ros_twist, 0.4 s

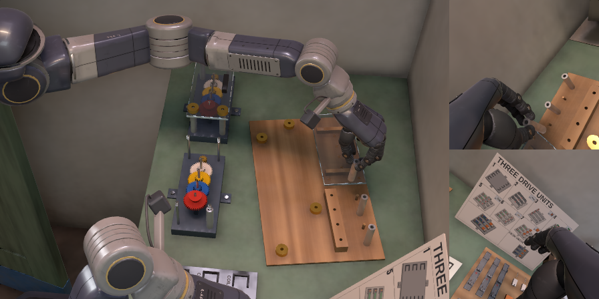R 492 -241 305, 0 0 -100, 100 0 0, 96, tips 15 -12 123, 21 106 124, 4 106 125, -13 107 122, -28 104 102. L 720 221 128, 0 0 -100, -94 33 0, 4, tips 14 -35 124, 24 -54 126, 6 -54 125, -10 -41 57, -22 -41 52. Base. Camera 523 -634 1166, -5 64 -77, 100 9 1

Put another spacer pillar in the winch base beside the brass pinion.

right_twist: {linear: {x: 0.000, y: 0.001, z: 0.001}, angular: {x: 0.00, y: 0.00, z: 0.00}}
right_gripper: {position: 0.096}
right_thumb: {thumb_x: 0.000, thumb_y: 0.000, thumb_z: 0.000}
right_index: {index_x: 0.000, index_y: 0.000, index_z: 0.000}
right_middle: {middle_x: 0.000, middle_y: 0.000, middle_z: 0.000}
right_ring: {ring_x: 0.000, ring_y: 0.000, ring_z: 0.000}
right_little: {little_x: 0.000, little_y: 0.000, little_z: 0.000}
left_twist: {linear: {x: -0.215, y: 0.052, z: 0.060}, angular: {x: 0.01, y: 0.00, z: 0.05}}
left_gripper: {position: 0.000}
left_thumb: {thumb_x: 0.002, thumb_y: -0.012, thumb_z: -0.004}
left_index: {index_x: 0.001, index_y: 0.003, index_z: -0.002}
left_middle: {middle_x: 0.001, middle_y: 0.004, middle_z: -0.002}
left_ring: {ring_x: -0.002, ring_y: -0.003, ring_z: -0.003}
left_little: {little_x: 0.000, little_y: 0.000, little_z: 0.000}
cmd_vel: {linear: {x: 0.000, y: 0.000}, angular: {z: 0.000}}
